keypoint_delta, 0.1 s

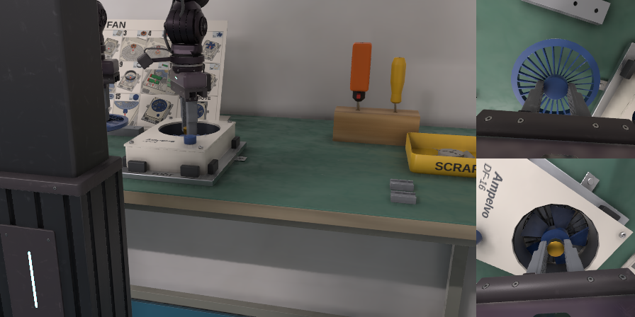R -102 274 1058, 0 100 0, -37 0 93, 26. L -315 260 1113, 0 100 0, 100 0 -7, 37. Base. Camera 337, 0 31 95, 100 0 0

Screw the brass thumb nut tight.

R500500500490500523510500476 L500500500491500500510500499 B500500500
